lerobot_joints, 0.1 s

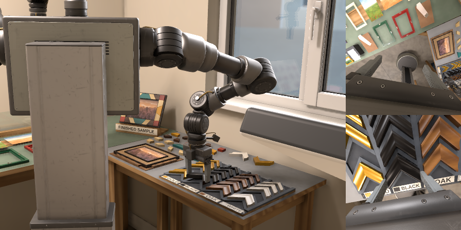R joints 57 66 -105 126 -60 -40 15, 278 -397 38, 4 -7 -100, -80 -60 0, 87. L joints 134 15 -133 76 -74 48 142, 588 236 498, 0 0 -100, 0 -100 0, 110. Torso joints 856. Base. Camera -1146 -184 619, 97 -8 -23, -8 -100 2
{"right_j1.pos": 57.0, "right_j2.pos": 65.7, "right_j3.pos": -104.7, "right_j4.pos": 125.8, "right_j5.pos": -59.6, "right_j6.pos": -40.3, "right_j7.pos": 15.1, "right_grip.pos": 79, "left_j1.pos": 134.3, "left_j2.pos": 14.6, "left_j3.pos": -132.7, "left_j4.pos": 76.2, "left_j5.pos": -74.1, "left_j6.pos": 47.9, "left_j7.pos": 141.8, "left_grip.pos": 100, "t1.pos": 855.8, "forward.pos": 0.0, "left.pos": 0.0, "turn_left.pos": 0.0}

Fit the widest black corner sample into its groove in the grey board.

{"right_j1.pos": 56.2, "right_j2.pos": 65.4, "right_j3.pos": -104.7, "right_j4.pos": 124.8, "right_j5.pos": -58.4, "right_j6.pos": -40.5, "right_j7.pos": 14.0, "right_grip.pos": 70, "left_j1.pos": 134.3, "left_j2.pos": 14.6, "left_j3.pos": -132.7, "left_j4.pos": 76.2, "left_j5.pos": -74.1, "left_j6.pos": 47.9, "left_j7.pos": 141.8, "left_grip.pos": 100, "t1.pos": 855.8, "forward.pos": -0.3, "left.pos": 0.0, "turn_left.pos": 0.0}
